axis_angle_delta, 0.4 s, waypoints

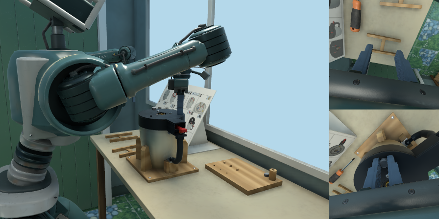R 427 0 995, 0 1 -100, -50 -87 -1, 14. L 347 333 985, 0 1 -100, -100 0 0, 43. Base. Camera -63 -829 1207, 45 87 -21, 89 -46 1

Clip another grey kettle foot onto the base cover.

right position: -0.1 0.0 -1.7; rotation: -0.73 0.64 -0.25 0.1; gripper: 0.0
left position: 0.0 0.0 -0.1
base: 0.0 0.0 0.0
